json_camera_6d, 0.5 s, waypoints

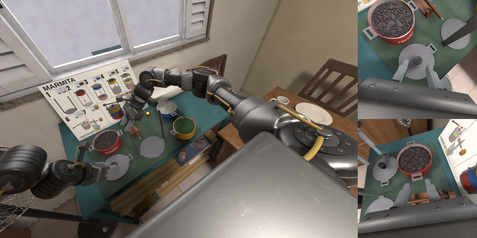R -272 36 674, -54 79 28, -62 -60 51, 40. L -295 196 552, 12 19 97, 97 17 -15, 45. Base. Camera 620, 0 -65 -76
{"right": {"position": [-0.272, 0.036, 0.674], "rotation": [-0.572, -0.097, -0.815, -0.619, -0.600, 0.506], "gripper": 0.040}, "left": {"position": [-0.295, 0.196, 0.552], "rotation": [0.200, -0.966, 0.167, 0.973, 0.175, -0.153], "gripper": 0.045}, "base": [0.000, 0.000, 0.000]}

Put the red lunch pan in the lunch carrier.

{"right": {"position": [-0.300, 0.081, 0.693], "rotation": [-0.578, -0.100, -0.810, -0.617, -0.596, 0.515], "gripper": 0.040}, "left": {"position": [-0.295, 0.196, 0.551], "rotation": [0.200, -0.966, 0.166, 0.973, 0.175, -0.153], "gripper": 0.045}, "base": [0.000, 0.000, 0.000]}
